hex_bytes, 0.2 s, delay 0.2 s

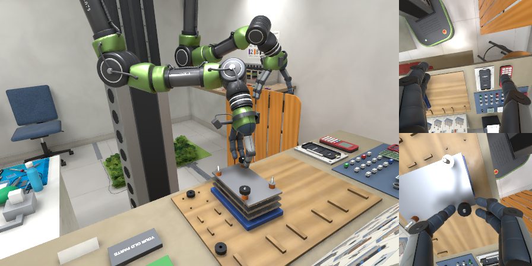R 102 323 595, -1 100 1, -23 -1 97, 36, tips 0 -27 145, 12 27 146, -12 26 146. L 272 208 890, 0 100 0, 97 0 26, 126, tips 0 75 145, 12 -74 147, -12 -74 147. Base. Camera 429, -2 37 93, 100 7 0

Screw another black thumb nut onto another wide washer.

7FB7F97F67FE80C517B6E8008008008008008008008008007FC7FD7FF800800800000800800800800800800800800800800800800
